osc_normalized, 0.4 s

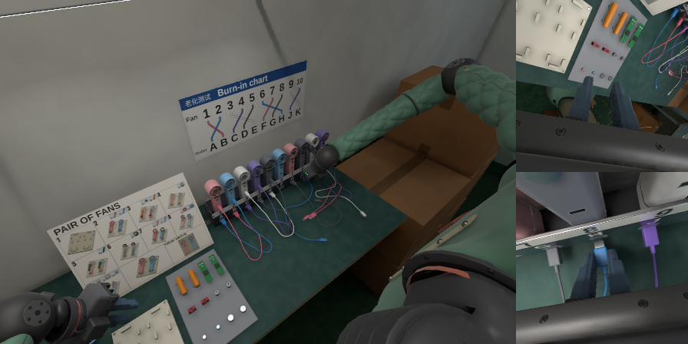R 725 -274 36, 47 0 -88, -1 -100 0, 15. L 486 513 255, 14 -48 -87, 24 -83 50, 24. Base. Camera 122 372 842, 64 -40 -66, -57 -82 -5

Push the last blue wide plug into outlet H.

[0.079, 0.001, 0.004, 0.000, 0.000, 0.000, 1.00, -0.003, 0.000, 0.001, 0.000, 0.000, 0.000, 0.56, 0.000, 0.000, 0.000]
